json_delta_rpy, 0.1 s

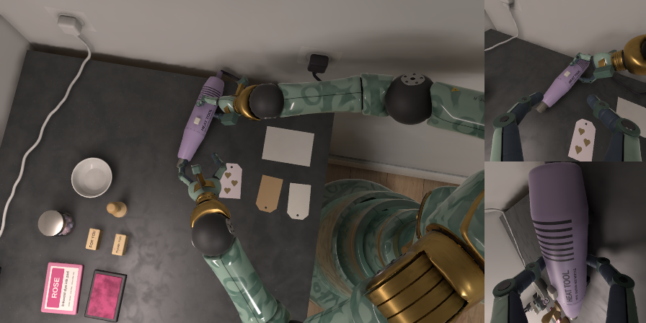R 503 208 32, 51 50 -70, -62 -35 -70, 35, tips 0 -23 96, 0 23 96. L 398 287 140, 76 -31 -57, -38 -92 0, 44, tips 0 28 96, 0 -27 97. Camera 223 310 954, 15 -10 -98, -58 -81 -1

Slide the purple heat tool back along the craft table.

{"right": {"position": {"x": -2.5, "y": 1.8, "z": 0.0}, "grip": 0.25}, "left": {"grip": 0.53}}
